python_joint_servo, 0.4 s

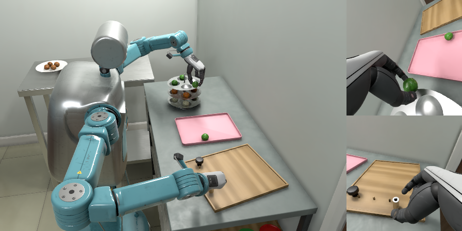R joints 105 106 -97 120 117 -41 13, 429 -369 80, 1 62 -79, 100 0 0, 25, tips 15 19 124, 15 75 126, 6 43 74. L joints 103 60 -69 114 89 -73 15, 521 208 160, 1 0 -100, -77 64 -1, 16, tips 15 -23 124, 16 -65 125, 7 -44 65. Torso joints 195. Base. Camera 211 -1045 793, 13 83 -54, 99 -16 -2
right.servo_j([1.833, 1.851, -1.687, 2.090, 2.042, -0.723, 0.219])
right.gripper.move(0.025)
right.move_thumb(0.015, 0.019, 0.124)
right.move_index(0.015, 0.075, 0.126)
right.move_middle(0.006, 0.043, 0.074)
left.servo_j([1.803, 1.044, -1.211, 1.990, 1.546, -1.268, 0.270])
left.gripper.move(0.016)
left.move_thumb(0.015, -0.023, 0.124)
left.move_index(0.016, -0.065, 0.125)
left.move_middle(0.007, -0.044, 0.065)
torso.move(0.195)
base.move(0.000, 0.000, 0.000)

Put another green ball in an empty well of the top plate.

right.servo_j([1.832, 1.849, -1.688, 2.089, 2.041, -0.722, 0.219])
left.servo_j([1.792, 1.179, -1.205, 1.867, 1.664, -1.261, 0.007])
left.gripper.move(0.002)
left.move_thumb(0.016, -0.030, 0.123)
left.move_index(0.017, -0.059, 0.124)
left.move_middle(0.007, -0.044, 0.066)
